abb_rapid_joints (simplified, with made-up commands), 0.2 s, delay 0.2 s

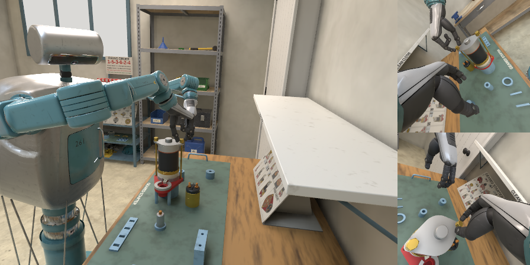R joints 116 21 -90 102 78 -67 50, 512 22 1037, 0 -1 -100, 81 59 -1, 8, tips 14 31 124, 16 63 125, 7 44 67. L joints 96 58 -71 104 106 -71 -25, 500 206 1009, 0 0 -100, -34 94 0, 71, tips 16 -4 124, 24 -90 125, 7 -90 125. Torso joints 239. Base. Camera 689 -817 1327, -13 95 -30, 99 15 4
T_ROB_R: MoveAbsJ [116.2,20.8,-90.2,102.0,77.7,-67.2,50.4], v10, fine, tool0;
T_ROB_R: g_MoveTo 7.6;
T_ROB_R: Set_thumb [14.4,30.6,123.8];
T_ROB_R: Set_index [16.0,62.6,124.6];
T_ROB_R: Set_middle [6.9,43.8,66.6];
T_ROB_L: MoveAbsJ [95.8,57.8,-70.9,103.7,106.2,-71.5,-24.9], v10, fine, tool0;
T_ROB_L: g_MoveTo 71.3;
T_ROB_L: Set_thumb [15.5,-3.6,124.4];
T_ROB_L: Set_index [23.6,-89.5,125.5];
T_ROB_L: Set_middle [6.6,-90.1,125.4];
Set_torso [239.4];
Set_base [0.0,0.0,0.0];

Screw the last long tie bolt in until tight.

T_ROB_R: MoveAbsJ [104.7,19.6,-77.5,84.5,104.0,-68.8,-18.6], v400, fine, tool0;
T_ROB_R: g_MoveTo 9.0;
T_ROB_R: Set_thumb [15.4,30.1,124.8];
T_ROB_R: Set_index [15.0,63.8,125.1];
T_ROB_R: Set_middle [5.8,43.8,71.5];
T_ROB_L: Set_thumb [15.4,-3.7,124.4];
T_ROB_L: Set_index [23.4,-89.1,125.5];
T_ROB_L: Set_middle [6.5,-90.9,125.5];
